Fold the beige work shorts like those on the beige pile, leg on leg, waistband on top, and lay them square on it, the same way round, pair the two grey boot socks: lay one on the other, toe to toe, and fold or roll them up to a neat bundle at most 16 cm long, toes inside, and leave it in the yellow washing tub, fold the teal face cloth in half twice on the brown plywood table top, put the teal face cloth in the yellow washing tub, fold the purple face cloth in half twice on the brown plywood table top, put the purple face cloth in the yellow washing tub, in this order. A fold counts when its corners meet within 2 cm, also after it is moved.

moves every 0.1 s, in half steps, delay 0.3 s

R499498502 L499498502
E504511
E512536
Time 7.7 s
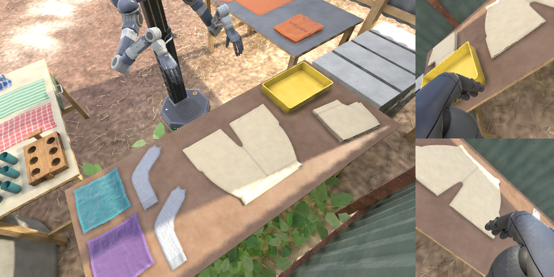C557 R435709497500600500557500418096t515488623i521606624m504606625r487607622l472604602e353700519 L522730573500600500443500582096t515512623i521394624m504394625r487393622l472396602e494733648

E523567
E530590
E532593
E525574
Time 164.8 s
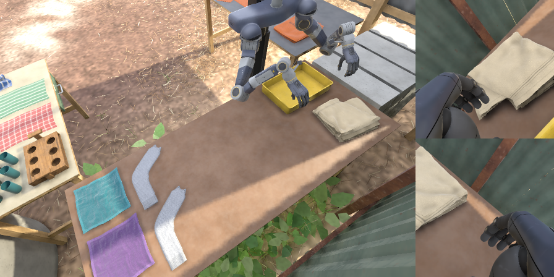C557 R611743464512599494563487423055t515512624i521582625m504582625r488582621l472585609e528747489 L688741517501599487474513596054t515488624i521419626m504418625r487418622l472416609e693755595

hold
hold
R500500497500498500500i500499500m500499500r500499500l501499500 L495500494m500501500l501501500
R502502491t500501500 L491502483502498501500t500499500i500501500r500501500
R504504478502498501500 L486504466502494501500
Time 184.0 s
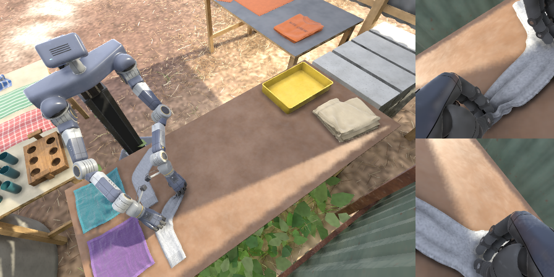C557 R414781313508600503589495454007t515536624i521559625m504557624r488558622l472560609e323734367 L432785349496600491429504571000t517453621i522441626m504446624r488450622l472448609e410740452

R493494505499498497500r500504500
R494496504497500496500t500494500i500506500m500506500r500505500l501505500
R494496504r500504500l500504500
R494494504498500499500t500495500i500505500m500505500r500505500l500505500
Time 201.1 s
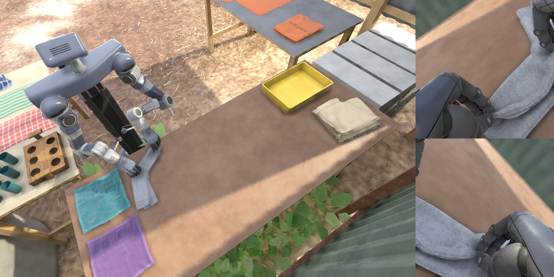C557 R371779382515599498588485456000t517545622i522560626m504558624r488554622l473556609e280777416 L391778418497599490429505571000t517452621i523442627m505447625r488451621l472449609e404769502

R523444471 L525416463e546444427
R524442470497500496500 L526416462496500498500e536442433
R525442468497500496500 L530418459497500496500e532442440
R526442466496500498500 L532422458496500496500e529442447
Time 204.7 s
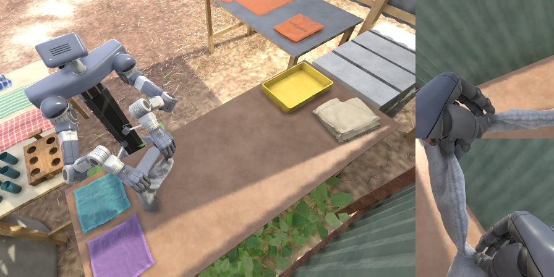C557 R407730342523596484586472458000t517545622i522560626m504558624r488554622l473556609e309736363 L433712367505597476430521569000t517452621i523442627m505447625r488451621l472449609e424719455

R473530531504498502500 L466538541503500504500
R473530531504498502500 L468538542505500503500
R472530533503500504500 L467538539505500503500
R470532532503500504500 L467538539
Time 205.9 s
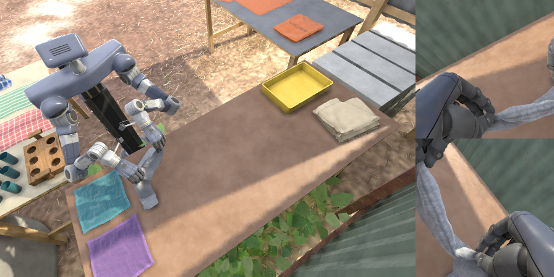C557 R388753362519598491588479457000t517545622i522560626m504558624r488554622l473556609e293757376 L411739394501599484430512570000t517452621i523442627m505447625r488451621l472449609e422745471

R474534530503500504500 L470546537
R475534528503500504500 L471546535504500502500
R475534528504500502500 L471546535
R477534529504500502500 L472548533504500502500e481532538
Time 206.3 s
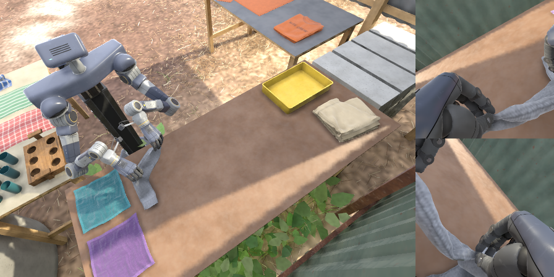C557 R382760369518598494588481456000t517545622i522560626m504558624r488554622l473556609e288764384 L404749402499599486429509570000t517452621i523442627m505447625r488451621l472449609e418753477

R478532527503500504500 L472548533
R479532525 L475550532504500502500
R479534525504500502500e482524558 L476552530504500502500
R479534523e485522562 L478552527504502502500
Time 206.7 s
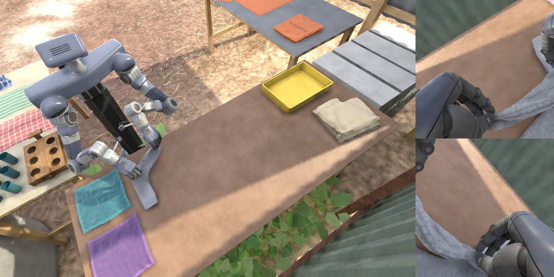C557 R377768375517599496588483455000t517545622i522560626m504558624r488554622l473556609e284770395 L398759409498599488429507570000t517452621i523442627m505447625r488451621l472449609e413761485

R481532520501500503500e493520568 L480550526
R484528519e501518574 L483548521
R486524515e508516578 L485544517
R487520512e507512562 L488536514
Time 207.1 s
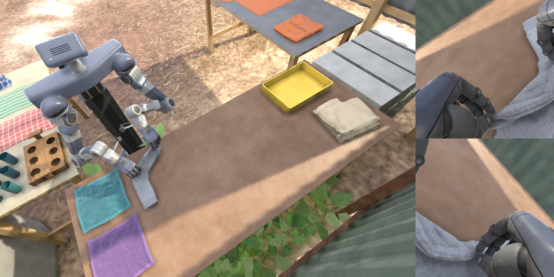C557 R373776380516599498588485455000t517545622i522560626m504558624r488554622l473556609e281775410 L393771415497600491430504571000t517452621i523442627m505447625r488451621l472449609e405768496

R491514509e501506538 L492528512
R495510506e489500508 L495518506
R496506504 L496510503
hold
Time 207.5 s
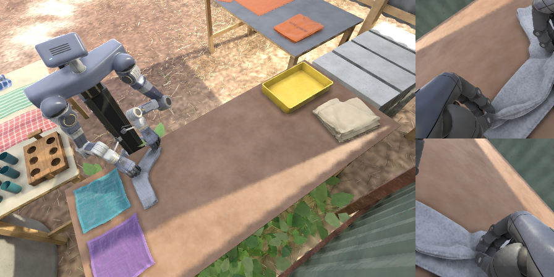C557 R370780382515599498588486455000t517545622i522560626m504558624r488554622l473556609e282778422 L390779418497600491430504571000t517452621i523442627m505447625r488451621l472449609e400771503

hold
R499500502501500498500
hold
hold
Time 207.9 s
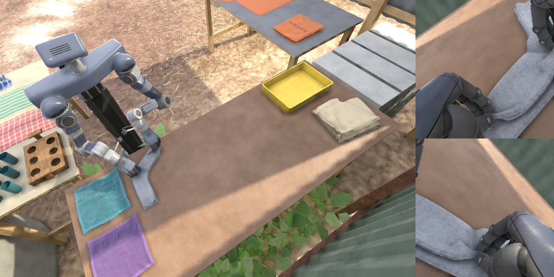C557 R370782383514599498588486455000t517545622i522560626m504558624r488554622l473556609e280777422 L390782419497600491430504571000t517452621i523442627m505447625r488451621l472449609e398772505

hold
hold
R498500504 L495502506
R496500504 L491502509
R496500504 L489502508
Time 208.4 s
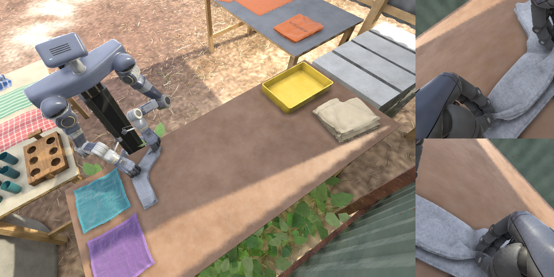C557 R370782383515599498588485455000t517545622i522560626m504558624r488554622l473556609e280777422 L390782419497600491430504571000t517452621i523442627m505447625r488451621l472449609e398772505

Rt503529484i498478491m501492497 L489502508i496526488m500509495
R496500503t501522489i498482493m500495498 L492502507t502479489i497521491m500507496r500498500l500498500
R496500504t500519491i497484494 L495500506t499497498i497509496m500500499r500493500l500495500
R496500504t500512495i496488496m500496499r500501500l500501500 L493500505t497510503i497501499m500495501r500492500l500491500
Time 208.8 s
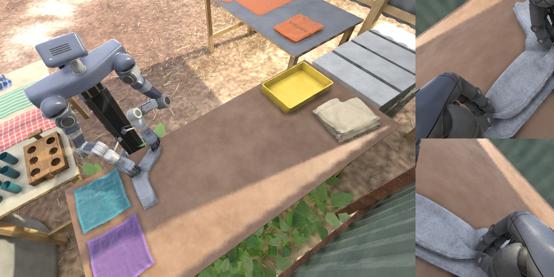C557 R369782384515599498588486455000t517545622i522560626m504558624r488554622l473556609e278777421 L388782420497600491430504571000t517452621i523442627m505447625r488451621l472449609e397773507

R496500504t500498500i498496498m501500500r500504500l500505500 L491500504t497513503m500494501r500492500l500492500
R494500504t499488502i498501499m500502501r500506500l500507500 L493498505t497517504i498498499m500492501r500493500l500494500
R494500504t500487502i499502500r500506500e482494482 L493498505t499509501m500496500l500496500
R493498505t500486502i500506501m500504501r500506500l500505500e480492477 L494500504t500505500i500495500m500496500r500495500l500495500
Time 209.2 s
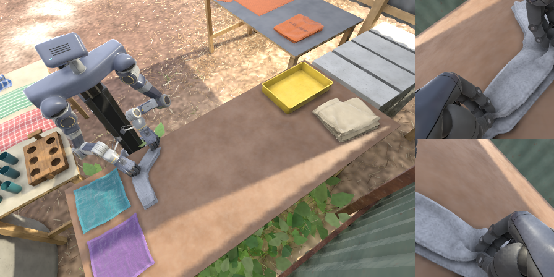C557 R369782384515599498588486455000t516546622i523559626m504559624r488554622l473556609e276776420 L387782421497600491430504571000t517454621i522441626m504446624r488446621l472444609e397773507

R495498506t500493500e483492480 L494500504
R496498504t500495500i500505500m500504500r500504500l500504500e488494487 L494498504t501503500i500496500m500496500r500496500l500495500
R496498504t500498500m500503500l500503500 L494498504t500503500i500496500r500497500l500496500
R496498503t500497501i500504500m500504500r500504500l500505500 L496498504t500504500i500496500m500496500r500496500l500496500
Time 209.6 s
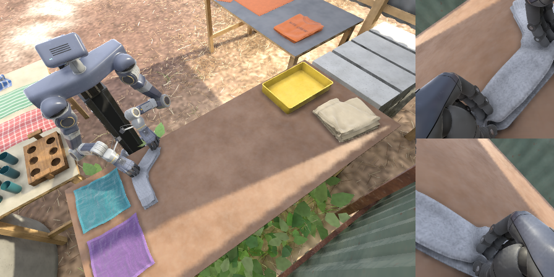C557 R368782385515599498588486455014t515533624i521561626m504561625r488562622l472563609e273775416 L386782422497600491430504571015t514469625i521439625m504438625r488438621l472437609e396773507

R496498503t500497500i500503500m500504500r500504500 L496498504t500503500i500497500r500497500l500497500
Rt500496500i500504500m500504500r500504500l500504500 L496498504t500504500i500496500m500496500r500496500l500496500
R499496502t500498500i500502500 L496496504
R500486500t500497500i500503500m500503500r500503500l500503500 L495490506t500503500i500497500m500497500r500497500l500497500
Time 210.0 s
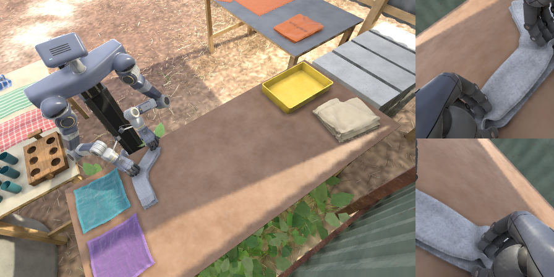C557 R367782385515599498588486455024t515527625i521566626m504566626r488566622l472568609e271774414 L384782422497600491430504571023t515472624i521434625m504434625r488434621l472431609e396773507

R502476501t500497500i500503500m500503500r500503500l500503500 L495484506t500504500i500497500m500497500r500497500l500497500
R504466500t500497500i500503500m500503500r500503500l500503500 L495476506t500503500
R504462500t500497500i500503500m500503500r500503500l500503500 L497472505t500503500i500497500m500497500r500497500l500497500
R504464500t500497500 L497472505
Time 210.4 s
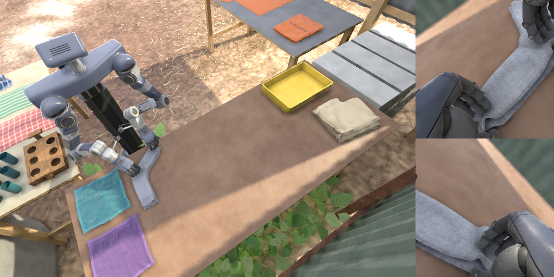C557 R367781385515599498588486455031t515524625i521570626m504570626r488570622l472572609e272775415 L384781423497600491430504571031t515476624i521430625m504430625r488429621l472427609e396773507

R504466496t500497500i500502500m500502500r500502500l500502500 L498474504t500502500i500498500m500498500r500498500l500498500
R506466487502504501500 L497478501500506500500
R510468480501508503500t500498500i500502500m500502500r500502500l500502500 L497484501498512499500t500502500i500498500m500498500r500498500l500498500
R514470471501512503500 L500488504498520499500i500499500
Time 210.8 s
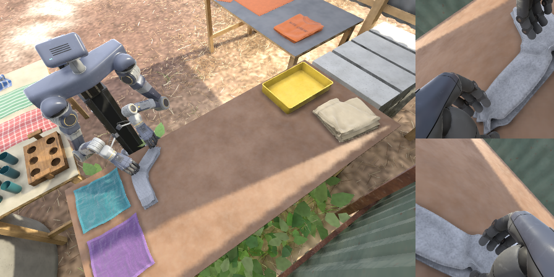C557 R368772385515599498588486455039t515520625i521574626m504574626r488574622l472576609e280775409 L383775424497600491430504571038t515480624i521426625m504426625r488426621l472424609e395773502

R519470462502512501500t501498500i500502500m500502500r500502500l500502500 L503490504499526497500t500502500i500498500m500498500r500498500l500498500
R521470454502510501500 L503490504499528497500i500499500
R522470446501512503500t500498500i500502500m500502500r500502500l500502500 L501490503499528497500t501502500i500498500m500499500r500499500l500499500e521490521
R525472441503512504500 L503490504499528497500i500499500m500499500r500499500e522488522
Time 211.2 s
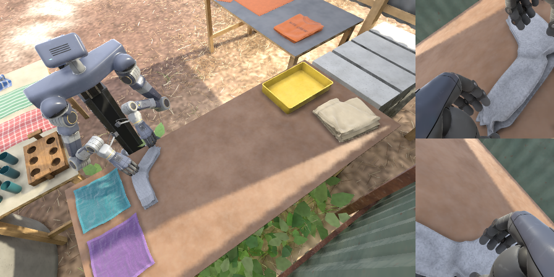C557 R370767380513599498586488450043t514518625i521576626m504576626r488576622l472578609e283771396 L383772424496599490436505577042t514481624i521425626m504424625r487424621l472422609e396773502

R524474438502510501500t500498500r500502500l500502500 L505490503498528499500t500502500i500498500m500498500r500498500l500498500e520488523
R522478437502510501500t500499500i500501500 L505492503498528499500i500499500m500499500e518490522
R521480436501512503500t500498500i500502500m500501500 L506492505499528497500t500502500i500498500m500498500r500498500
R520484438501512503500t500499500i500501500r500501500 L509492504499528497500i500499500m500499500
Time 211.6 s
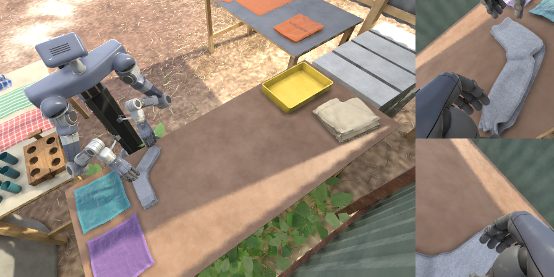C557 R376760369511599499582490443047t515516625i521578626m504578626r488578622l472580609e289763382 L384770424497600491454507589045t515483624i521423626m504423625r487423621l472421609e400771507

R516488441502510501500t500499500i500501500m500501500l500501500 L509492504498528499500t500502500i500498500m500498500l501498500
R508492439502510501500 L509492504498528499500i500499500m500499500r500499500
R502492438501512503500t500499500i500501500m500501500r500501500 L510492503497528496500t500502500i500498500m500499500r500498500l500498500
R496494436501510503500 L510494503497528496500i500499500m500499500
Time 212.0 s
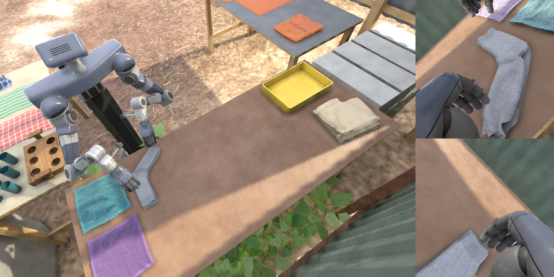C557 R380756355509600500577493436050t515514625i521579626m504579626r488579622l472581609e294756374 L385768425496600491475508596049t515485624i521421625m504421625r487420621l472419609e404768511

R492494431501510503500t500499500m500501500l500501500e498476481 L513494504499528497500t500502500i500498500m500498500r500498500l500499500
R486494426499510502500e495474479 L513494504498528499500
R479494420499510502500t500499500i500501500m500501500r500501500 L513496504498528499500t500502500m500498500r500498500l500498500
R476494419502510501500 L513498504499528497500i500499500r500499500
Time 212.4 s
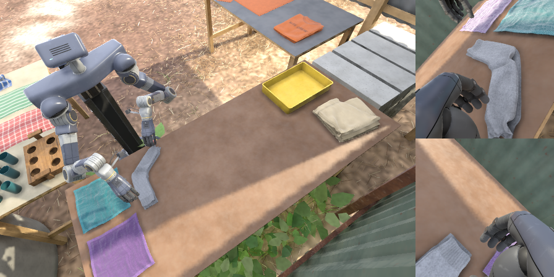C557 R381755339507600501571496430051t515514625i521580626m504580626r487580622l472582609e296749369 L388767425496599490499510600052t515487624i521419625m504419625r487419621l472417609e409764516

R472494417502512501500t500499500r500501500l501501500 L514496503499528497500t500502500i500498500r500499500
R470496413501512503500 L514496503499528497500m500499500r500499500
R466496411501510503500t500499500i500501500m500501500r500501500 L516498504499528497500m500498500r500498500l500499500
R464496411502510501500 L519498503499528497500t500501500e523478503
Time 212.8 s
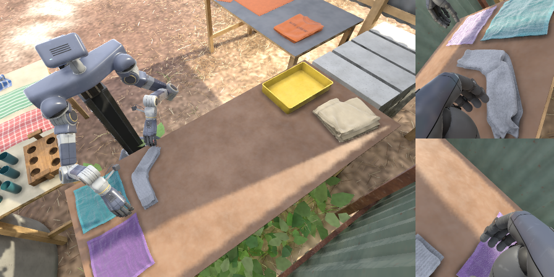C557 R378754323506600502566497425053t515513625i521581626m504581626r487581622l472583609e296745366 L391766426495599490518510598056t515489624i521418625m504418625r487417621l472415609e412762518

R463498417501510503500 L517498502498526499500e521478502
R477498448499506502500 L510498503498516499500e512488499
hold
hold
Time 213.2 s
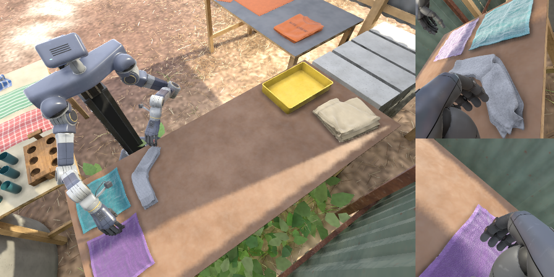C557 R370753301504600504559500419054t515512625i521581626m504581626r487582622l473584609e296737361 L395766426495599491541510591059t515490624i521416625m504416625r487415621l472413609e418756519

hold
hold
hold
L499502502
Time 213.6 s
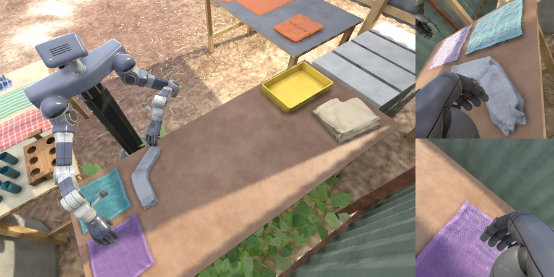C557 R368753296504600503558500418055t515512625i521582626m504582626r487582622l473584609e296736361 L396765426495599490545511589059t515490624i521416625m504416625r487415621l472413609e418756519

L499502502
hold
hold
L495504497m500501500r500501500
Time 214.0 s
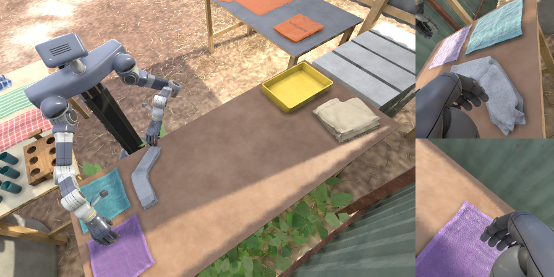C557 R368753297504600503558500418055t515512625i521582626m504582626r487582622l473584609e296736361 L396766426495599490545511589059t515490624i521416625m504416625r487415621l472413609e418756519

L489510495t500498500i500501500l500501500
L485516490497500501500t500499500
L479522487r500501500
L481526488496500503500m500501500
L484528492t500499500r500501500l500501500
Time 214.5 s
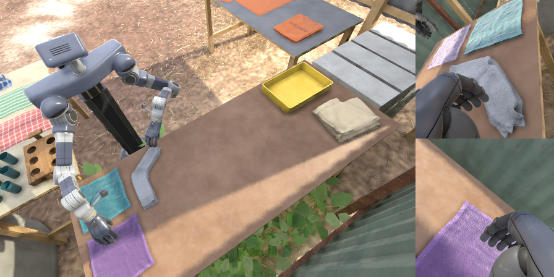C557 R368753297504600503558500418055t515512625i521582626m504582626r487582622l473584609e296736361 L394768425495599490545511589058t515490624i521417625m504416625r487416621l472414610e417758519

L489528495497500501500
L493528496496500500500
L496530500
L499530502497500501500
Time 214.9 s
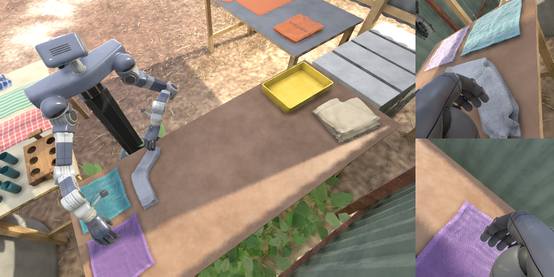C557 R368753297504600503558500418055t515512625i521582626m504582626r487582622l473584609e296736361 L391773422493599488545513588057t515489624i521417625m504417625r487417621l472415610e413761519

L499524502
L499516502
L499508502
hold
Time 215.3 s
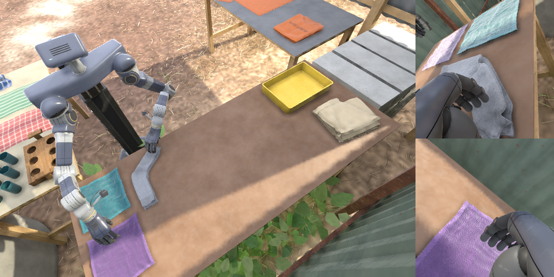C557 R368753297504600503558500418055t515512625i521582626m504582626r487582622l473584609e296736361 L390780422493599486545516588057t515489624i521417625m504417625r487417621l472416610e408764521

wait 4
L500498504
hold
L499498502
hold
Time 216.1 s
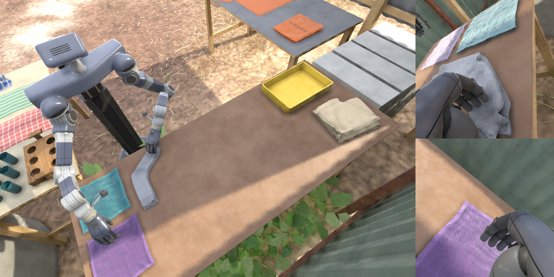C557 R368753297504600503558500418055t515512625i521582626m504582626r487582622l473584609e296736361 L390782422493599486545516588057t515489624i521417625m504417625r487417621l472416610e406765521

hold
L499502502
L499504502
L499506502
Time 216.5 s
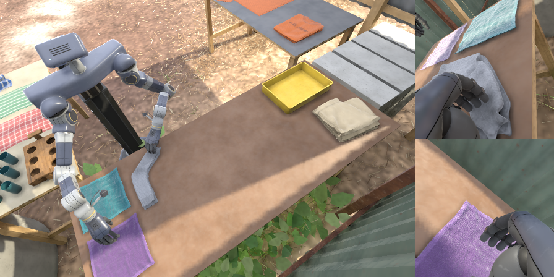C557 R368753297504600503558500418055t515512625i521582626m504582626r487582622l473584609e296736361 L390781422493599486545516588057t515489624i521417625m504417625r487417621l472416610e406765521

L499508502
L499508502
L499508502
L499506502
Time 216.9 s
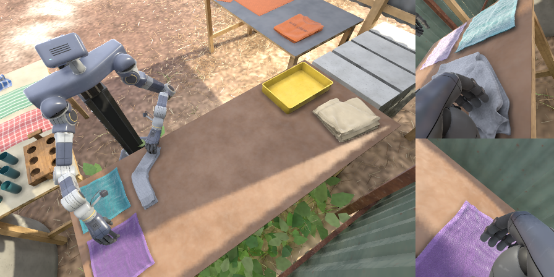C557 R368753297504600503558500418055t515512625i521582626m504582626r487582622l473584609e296736361 L390782422493599486545516588057t515489624i521417625m504417625r487417621l472416610e406765522

L499506502
hold
hold
Lt501500500
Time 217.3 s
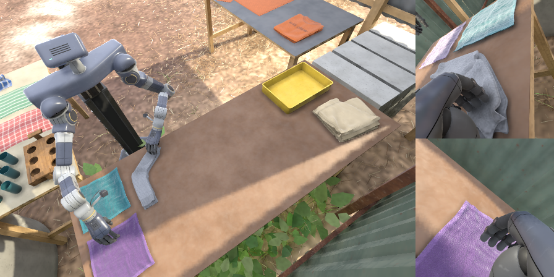C557 R368753297504600503558500418055t515512625i521582626m504582626r487582622l473584609e296736361 L390784422493599486545516588056t515489624i521417625m504417625r487417621l472416610e405766522

hold
R499498502
L499506502
hold
Lt501501501
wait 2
Lt501498500i500501500m500501500r500506500l500505500
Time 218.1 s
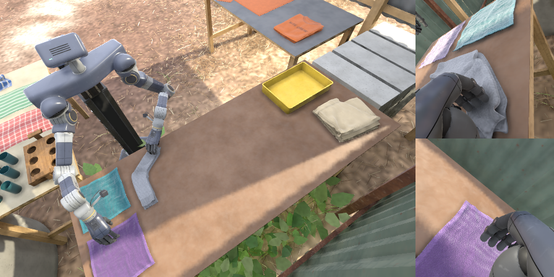C557 R368753297504600503558500418055t515512625i521582626m504582626r487582622l473584609e296736361 L390784422493599487545515588056t515488624i521417625m504417625r487417621l472416610e405765522

L500506500t501489499i500506500m500503500
L498504499t502479497i499511499m500506499
Lt503465491i499518497m500510498r500503500l500502500
L496502498t502475493i500515497m500510498r500505500l500505500
L498500499t499514503i501496501m500501501r500502500l500502500
L498502499t498517506i500494502r500505500l500505500
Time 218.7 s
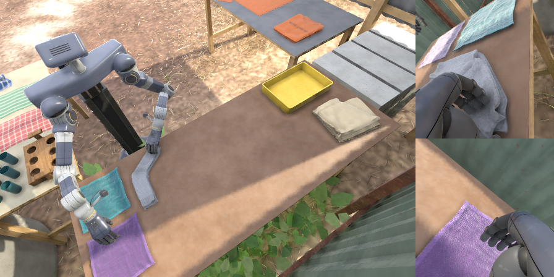C557 R368753297504600503558500418055t515512625i521582626m504582626r487582622l473584609e296736361 L390784422493599487545515588034t516473623i521426625m504422625r487423621l472421610e405766522

L498504499t499509504i500498501m500499501r500507500l500507500
L499508502t500495500i500506500m500503500
L500508500t501488498i500508499m500504499
Lt502481494i500511497m500506498r500502500l501502500
